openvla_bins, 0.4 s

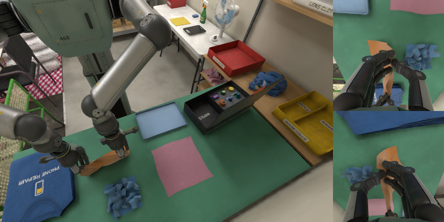R -378 233 668, 1 59 81, -36 -75 55, 1, tips 0 -16 143, 23 -5 144, 0 2 145, -23 -6 144. L -206 175 696, 0 59 81, 36 76 -55, 0, tips 0 16 143, 23 6 144, 0 -1 147, -23 5 144. Base. Camera 820, 0 -59 -81

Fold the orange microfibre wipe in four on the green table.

137 158 129 128 128 128 0 128 128 128 128 128 128 128 128 128 128 128 128 136 156 128 128 128 128 0 128 128 128 128 128 128 128 128 128 128 128 128 128 128 128
